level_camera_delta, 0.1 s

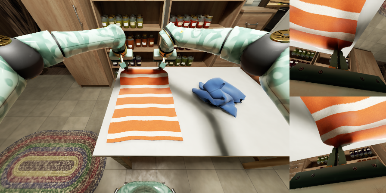R 101 321 528, 0 90 43, -100 0 0, 6. L -116 320 525, 1 90 43, -100 2 0, 4. Base. Head 0 49. Camera 427, 0 75 66, 100 0 0

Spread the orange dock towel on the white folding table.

R501477476497500500501 L499478477496500500496 B500500500
